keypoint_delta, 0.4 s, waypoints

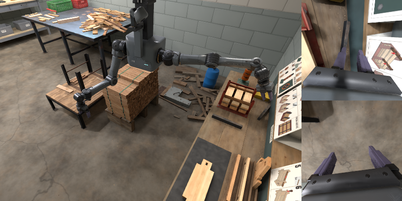R -603 1142 1079, 0 100 0, 89 0 -45, 94. L 863 764 905, 49 84 -23, 58 -51 -63, 33. Base. Camera 1746, 1 66 75, 100 -2 0

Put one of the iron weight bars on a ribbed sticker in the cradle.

R500500500 L486527493499501501499501501 B500500500
